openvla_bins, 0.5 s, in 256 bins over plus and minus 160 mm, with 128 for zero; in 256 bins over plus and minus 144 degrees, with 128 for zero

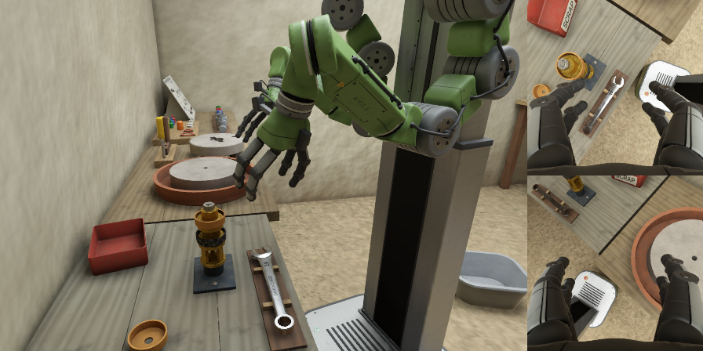R -6 -109 961, -29 94 -16, -78 -13 61, 126, tips 18 -74 147, 18 74 147, -18 74 147, -18 -74 147. L 8 11 626, -26 78 57, 75 -21 63, 91, tips 18 56 147, 18 -52 147, -18 -52 147, -18 52 147. Base. Camera 425, -1 -93 -36

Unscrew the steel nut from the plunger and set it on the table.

128 128 128 128 128 128 255 128 128 128 128 128 128 128 128 128 128 128 128 80 131 111 116 156 137 168 128 125 128 128 133 128 128 133 128 128 123 128 128 128 128
